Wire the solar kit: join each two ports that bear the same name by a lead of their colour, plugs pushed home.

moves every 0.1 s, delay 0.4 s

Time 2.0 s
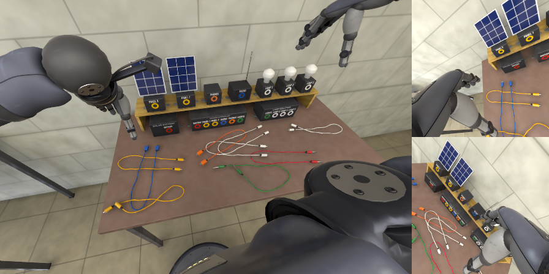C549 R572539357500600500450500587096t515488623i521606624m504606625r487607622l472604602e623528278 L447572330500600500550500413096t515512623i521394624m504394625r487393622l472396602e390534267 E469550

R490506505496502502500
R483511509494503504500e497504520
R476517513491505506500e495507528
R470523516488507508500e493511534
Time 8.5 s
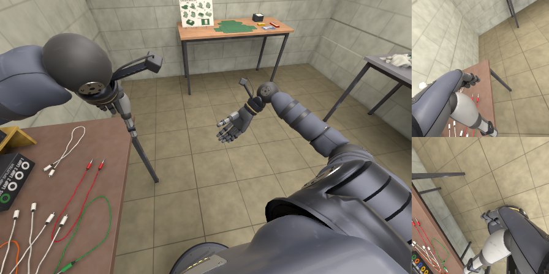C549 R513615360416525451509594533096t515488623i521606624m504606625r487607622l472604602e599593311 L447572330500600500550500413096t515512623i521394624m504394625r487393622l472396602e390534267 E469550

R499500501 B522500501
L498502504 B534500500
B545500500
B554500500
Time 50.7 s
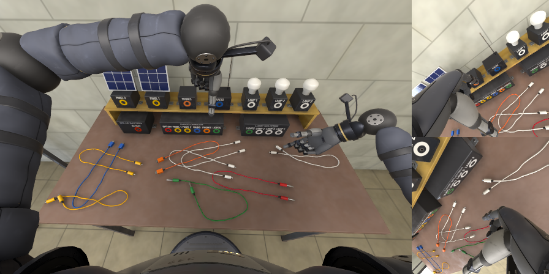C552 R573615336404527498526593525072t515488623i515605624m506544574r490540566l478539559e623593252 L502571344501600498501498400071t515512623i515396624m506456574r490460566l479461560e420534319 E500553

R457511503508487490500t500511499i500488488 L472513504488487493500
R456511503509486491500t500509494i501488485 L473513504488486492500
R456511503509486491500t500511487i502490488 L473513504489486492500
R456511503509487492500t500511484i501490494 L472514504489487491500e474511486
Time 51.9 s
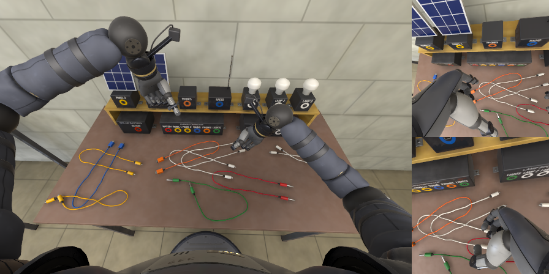C552 R520630339435568466529563572018t517523607i517569608m506544574r490540566l478539559e597606282 L470587349546581464542444428071t515512623i515396624m506456574r490460566l479461560e390553304 E500553

R457511503513487497500t501501500i500501500m500500501r500499500l500499500 L473513504493487488500
R456511503513486498500t500497501i499505502m500500502r500500501 L473513503494487488500
R456511503512486499500l500500502 L473513504495486487500
R457511503512487499500 L473514504495486487500
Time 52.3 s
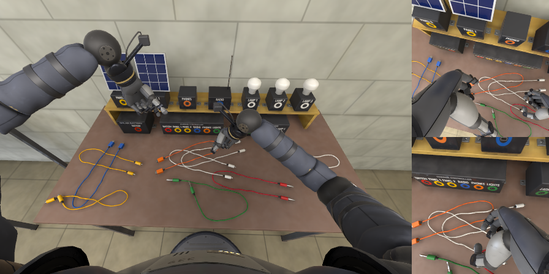C552 R501635341446578467517548586013t517526606i518565607m506544573r490540565l479539559e584608289 L459592351566567466544429445071t515512623i515396624m506456574r490460566l479461560e381559295 E500553

R457511503513487500500e474500507 L473513504495487487500
R457511503513487500500e474499507 L474513503496487487500
R457511503512487501500e473500505 L476512503497488488500
R457511502512487502500e473500503 L479510503498489490500
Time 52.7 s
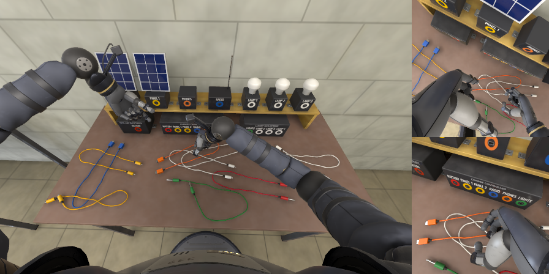C552 R483640343456585471499531595015t517526606i517568607m506543574r490540566l479539559e571609293 L448598353583550476538416461071t515512623i515396624m506456574r490460566l479461560e374563285 E500553

R461513502512488503500 L484508502499492492500
R468515503510489503500 L490506502499494494500
R481517502506493502500 L495503501
R493516501504497501500 L499500500
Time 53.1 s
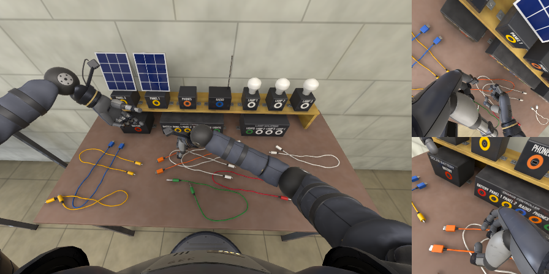C552 R467645345460589478482516597016t517525606i517568607m506544574r490540566l479539560e562609295 L438602355593534488529409471071t515512623i515396624m506456574r490460566l479461560e370565278 E500553

R499511500502499501500
hold
hold
hold
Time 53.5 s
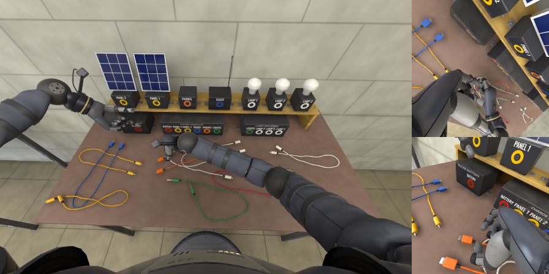C552 R453652346461591485466501594016t517525606i517568607m506544574r490540566l479539560e553610295 L433604356597525496524406475071t515512623i515396624m506456574r490460566l479461560e369565273 E500553

R499505500499497500500
R498511500499494500500
R497515500500492500500
R496516499500492500500
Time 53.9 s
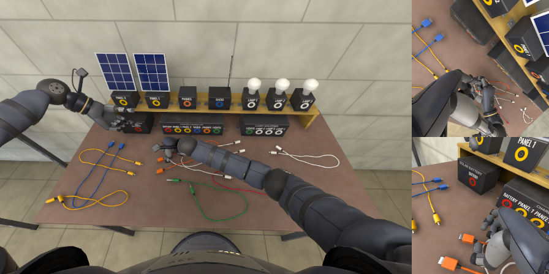C552 R452654346460591486465500594016t517525606i517568607m506544574r490540566l479539560e553610294 L433604356597525496524406475071t515512623i515396624m506456574r490460566l479461560e369565274 E500553

R497513499500495500500
R498509499500498500500
R499506499
R499503500
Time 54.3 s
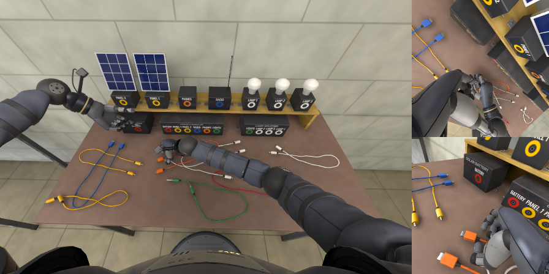C552 R451660346462591481455500589016t517525606i517568607m506544574r490540566l479539560e551609296 L433604356597526496524406475071t515512623i515396624m506456574r490460566l479461560e369565273 E500553

hold
R500501500
Rt500504500i500496500
hold
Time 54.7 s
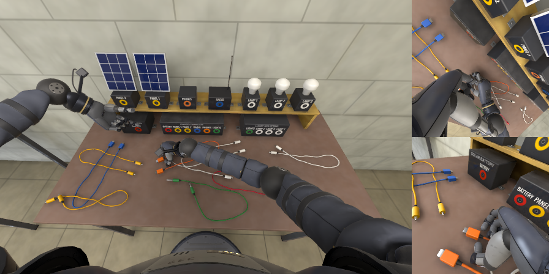C552 R450663346463591480454500589016t517525606i517568607m506544574r490540566l479539560e550609295 L433604356597525496524406475071t515512623i515396624m506456574r490460566l479461560e369565274 E500553

Rt500504500i500495500
Rt500503500i500495500
hold
Rt500502500i500495500
Rt500502500i501495500
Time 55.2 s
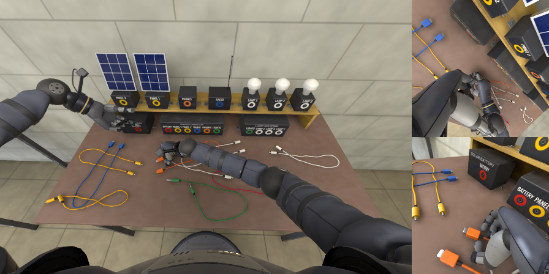C552 R450663346463591480454500589011t517528606i517565608m506543574r490540566l479539560e550609295 L433604356597525496524406475071t515512623i515396624m506456574r490460566l479461560e369565274 E500553

Rt500503500i501495500
Rt500504500i500498500
Rt500503499i500496498m500500499
Rt501512494i502489493m500500497r500500498l500500498
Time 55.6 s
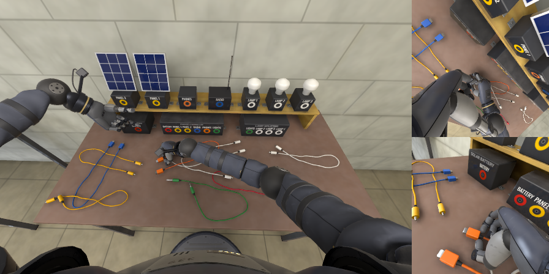C552 R450663346463591480454500589006t518531606i518560608m506543574r490540566l479539560e550609295 L433604356597525496524406475071t515512623i515396624m506456574r490460566l479461560e369565274 E500553

R500502500t502519489i504482488r500500497
Rt502520487i504480486m500500497l501500497
Rt502513493i503487493m500500497r500500497
Rt501509497i501492497m500500497r500500497l501501497
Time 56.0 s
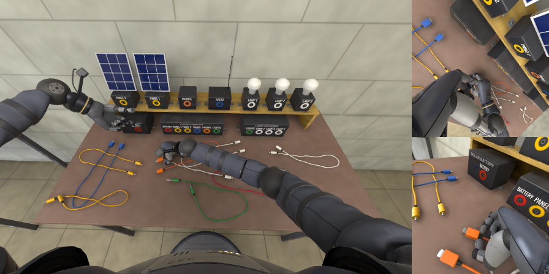C552 R450663346463591480454500589003t518533606i518558608m506544573r490540565l479539559e550609296 L433604356597525496524406475071t515512623i515396624m506456574r490460566l479461560e369565274 E500553

Rt501506498i501494498m500500497
Rt501507497i501493497m500500497r500500497l500500498
Rt501508496i500492496m500500497l500500498
R500500500t501508496i499492496
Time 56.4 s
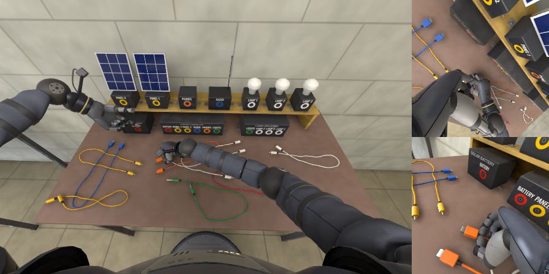C552 R450663346463591480454500589000t518538604i520553606m506543569r491540562l479540556e550609295 L433604356597525496524406475071t515512623i515396624m506456574r490460566l479461560e369565274 E500553

R500498500t501503499i496497498m500500501r499500501l500500501
R500497500t500494501i495507500m500500506l500500503
R500497500t500489502i497514501m500500506r500501505l500499503
Rt500488501i497516501m500500506r500500504
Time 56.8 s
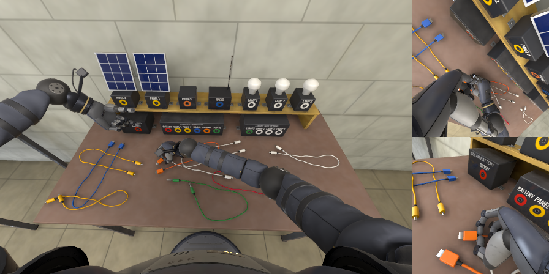C552 R450663346463591480454500589000t517538605i524552607m506544565r491540559l479540553e550609295 L433604356597525496524406475071t515512623i515396624m506456574r490460566l479461560e369565274 E500553

Rt500492501i498510501m500500504r500500504l500500502
Rt500497500i499503500l500500502
R500500500500499500500r500500502
R499501499500496500500l500500502
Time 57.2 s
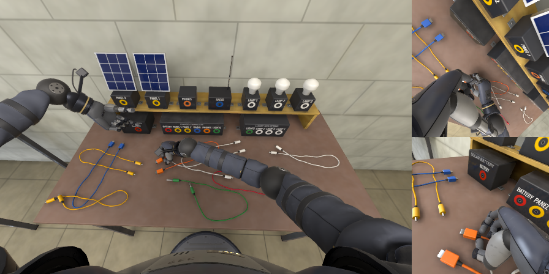C552 R450662345463591480454500589011t517528607i518565608m506543572r490540563l479539556e550609295 L433604356597525496524406475071t515512623i515396624m506456574r490460566l479461560e369565274 E500553

R497502498500493500500
R496502498500492500500l501500501
R496502498500493500500
hold
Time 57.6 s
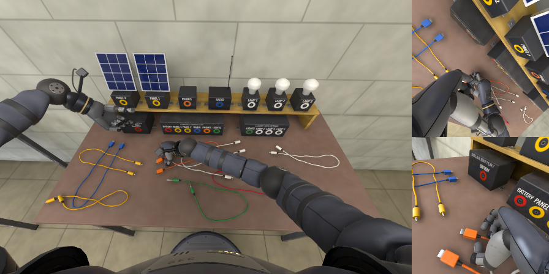C552 R450662345463591479452500587016t517525607i517569608m506543574r490540566l478539559e550609296 L433604356597525496524406475071t515512623i515396624m506456574r490460566l479461560e369565274 E500553

hold
hold
Rt501505500i501495500
hold
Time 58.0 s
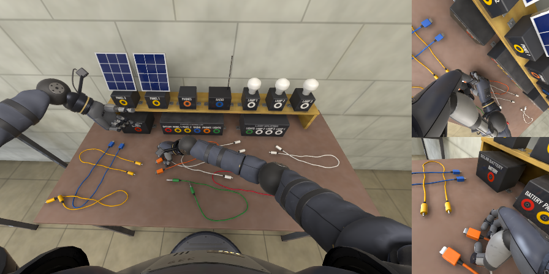C552 R448663345465591476444500583015t517525606i517568608m506543574r490540566l479539559e549607298 L433604356597526496524406475071t515512623i515396624m506456574r490460566l479461560e368565274 E500553

Ri500495500
Ri500495500
Ri500495500
Rt500502500i501495500
Rt499503500i500495500
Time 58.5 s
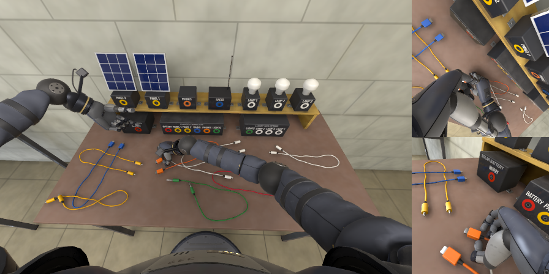C552 R448663345465591476444500583009t518530606i518564608m506543574r490540566l479539559e549607298 L433604356597525496524406475071t515512623i515396624m506456574r490460566l479461560e369565274 E500553

Rt500503498i501497498
Rt501511494i502490493m500500497r500500497l500500498
Rt502519489i504483488
Rt502518490m500500497r500500497l501500497
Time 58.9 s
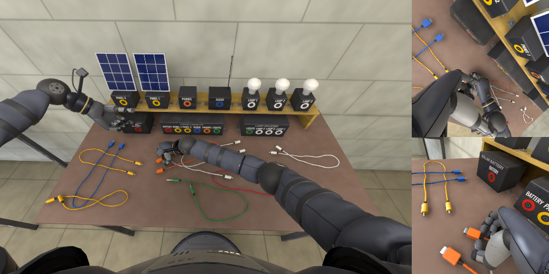C552 R448663345465591476444500583005t518531607i518559608m506543574r490540566l479539559e549607298 L433604356597525496524406475071t515512623i515396624m506456574r490460566l479461560e369565274 E500553

Rt502520489i504481488m500500497r500500497
Rm500500497r500500497l501501498
Rt501519488i504481487m500500497r500500497l500500498
Rm500500497r500500497l500500498
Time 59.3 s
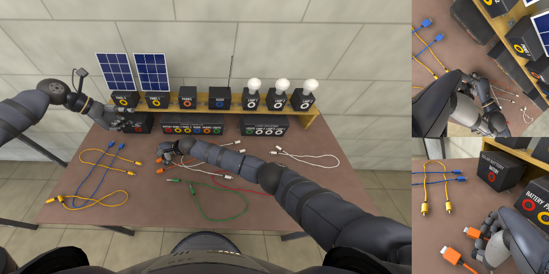C552 R448663345465591476444500583004t518532606i518559607m506543571r490540563l479539557e549607298 L433604356597525496524406475071t515512623i515396624m506456574r490460566l479461560e369565274 E500553

R501496500500501500500t501517490i503483489m500500497l500500498e504498503
R501486500500503500500t501515491i503485490m500500497r500501497l500501498
R503480501500507500500t500512493i502487492m500500497l500501498
R508480501500512500500t499508495i501491495m500500497l500501498
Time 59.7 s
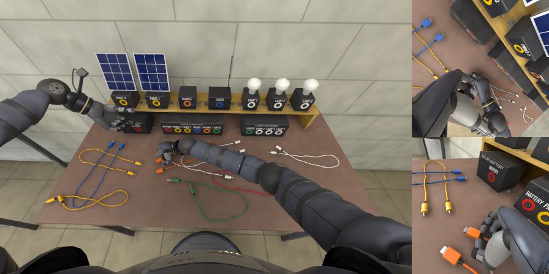C552 R448663345465591476444500583004t519533606i519559608m506543567r490540560l479539554e549607298 L433604356597525496524406475071t515512623i515396624m506456574r490460566l479461560e369565274 E500553

R514485502500517501500t499504497i501495497m500501498r499501498
R516489504500519501500i501494497l500501499
R516493504500519500500t500505497i502492496m500501500r500502499
R516495504500519499500t500506496i502491495m500501500r500502500
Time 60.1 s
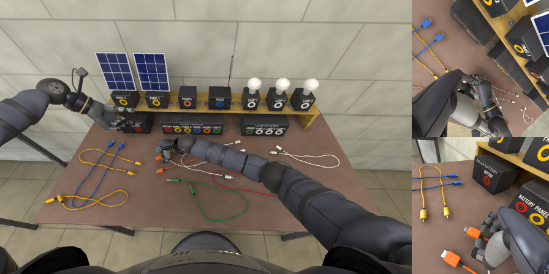C552 R450657345464591479450500587004t519533606i518560608m506543564r490541557l479541552e551606298 L433604356597525496524406475071t515512623i515396624m506456574r490460566l479461560e369565273 E500553

R516496504500519500500t500507496i502490495
R516497504500519500500t501509495i502489494e501508489
R516498504500519500500i502488493
R516498504500519500500t500508495i501490494
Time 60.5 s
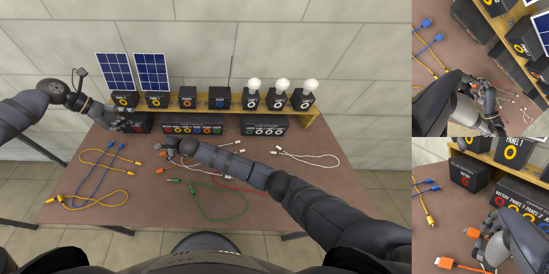C552 R457652347458591491480500598004t518533606i519560608m506545563r490543556l478542551e555612292 L433604356597525496524406475071t515512623i515396624m506456574r490460566l479461560e368565274 E500553

R516499504500519500500t500506496i501491495
R516499504500519500500t500502498i501495497
R517499504500519499500
R517500504500519499500e493504494
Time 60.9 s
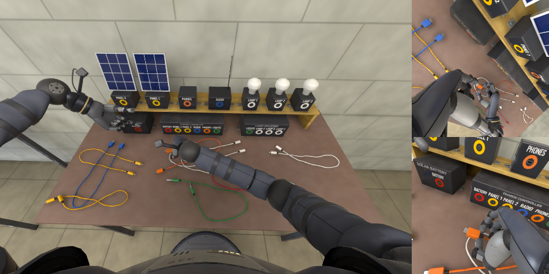C552 R464651349457590503508500600005t518533606i518560608m506545562r490543556l478542551e555616287 L433604356597525496524406475071t515512623i515396624m506456574r490460566l479461560e368565274 E500553

R516500504500519500500e492503495
R516500504500519500500e491503494
R516500504500520500500e490502495
R516501504500520499500e490501498
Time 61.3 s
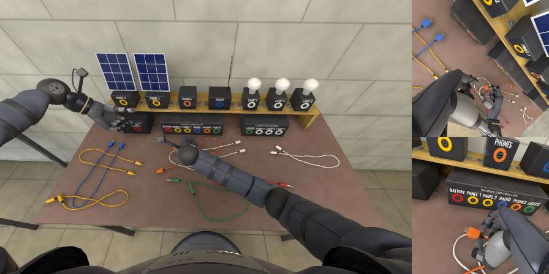C552 R472651352460590515536500593005t519533606i519560608m506545562r490543556l478542551e553619283 L433604356597525496524406475071t515512623i515396624m506456574r490460566l479461560e369565274 E500553

R516501504500519499500e494496506
R516501504500519500500e499492513
R517501505500519500500e500489516
R517502505500519500500e499489516
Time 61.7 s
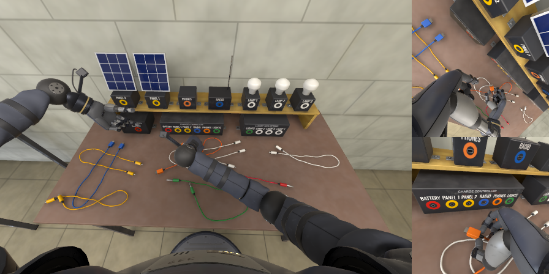C552 R478651354465590525559500581005t519533606i519560608m506545562r490543556l478542551e550620281 L433604356597525496524406475071t515512623i515396624m506456574r490460566l479461560e369565274 E500553

R516502504500519499500e497488516
R515503504499519499500e496487516
R515503504499519500500e495487516
R515504504500519500500e495487514
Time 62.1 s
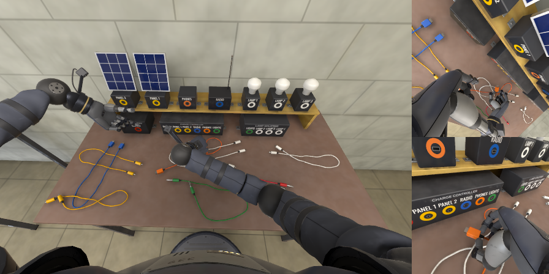C552 R486652356475590535581500558005t519533606i519560608m506545562r490543556l478542551e549616287 L433604356597525496524406475071t515512623i515396624m506456574r490460566l479461560e369565274 E500553

R515505505500519500500e494487514
R515505506500519500500e493486514
R514504508499518500500e491486513
R511503510499516500500e488485511
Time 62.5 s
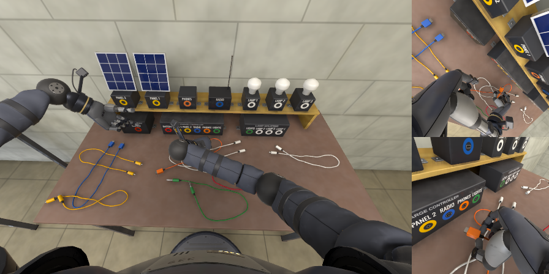C552 R492653358485591540593500536005t519533606i519560608m506545562r490543556l478542551e547612292 L433604356597525496524406475071t515512623i515396624m506456574r490460566l479461560e369565274 E500553

R508502512500513500500e487485511
R504501514500510500500e486484511
R501500512500506500500e489487509
R500500507
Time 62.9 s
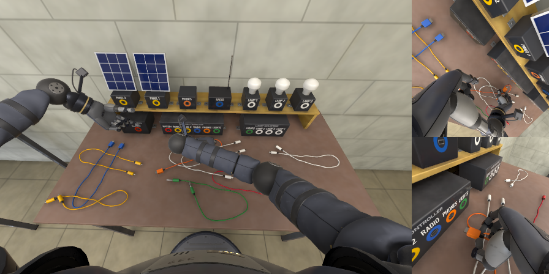C552 R500655361497591542600500507005t519533606i519560608m506545562r490543556l478542551e543605299 L433604356597525496524406475071t515512623i515396624m506456574r490460566l479461560e369565273 E500553

hold
hold
hold
R501499502501499500500
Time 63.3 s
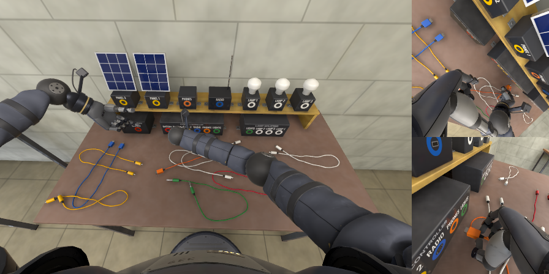C552 R501656366502590543600500496005t519533606i519560608m506545562r490543556l478542551e539599302 L433604356597525496524406475071t515512623i515396624m506456574r490460566l479461560e369565273 E500553

R501499504502498501500e505497504
R501499505502498501500e505495505
R501499505502498500500e503495505
R500499506e501495504
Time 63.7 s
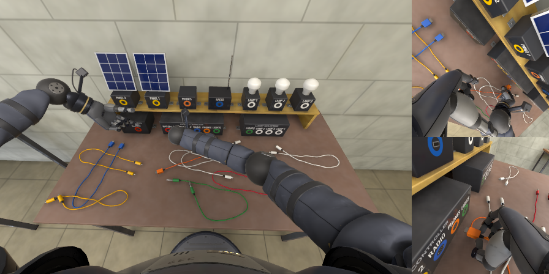C552 R501656366502590543600500497005t519533606i519560608m506545562r490543556l478542551e538599302 L433604356597525496524406475071t515512623i515396624m506456574r490460566l479461560e369565274 E500553

R500499506501499501500e501495504
R500499506e500494504
R500500507e497492504
R500500506
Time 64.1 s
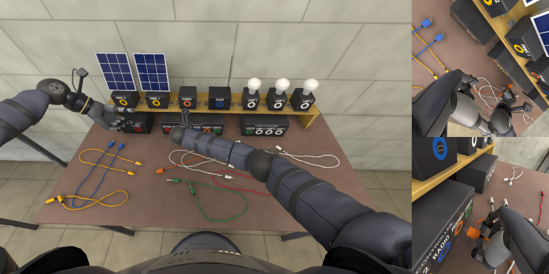C552 R501655369500589546600500500005t519533606i519560608m506545562r490543556l478542551e540597304 L433604356597526496524406475071t515512623i515396624m506456574r490460566l479461560e368565274 E500553

R500500505
hold
R501499502
Rt500503498i501493497
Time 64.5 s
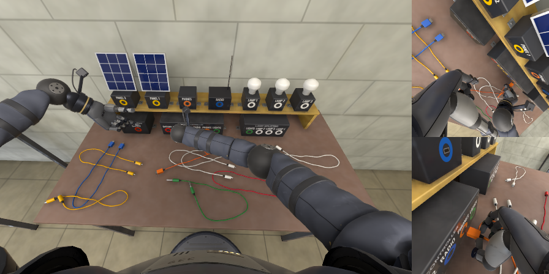C552 R501655372499589546600501500005t519533606i519560608m506545562r490543556l478542551e539595306 L433604356597525496524406475071t515512623i515396624m506456574r490460566l479461560e369565274 E500553

Rt500505497i501492496
Rt500506496i501491495
Rt500507496i502490495
hold
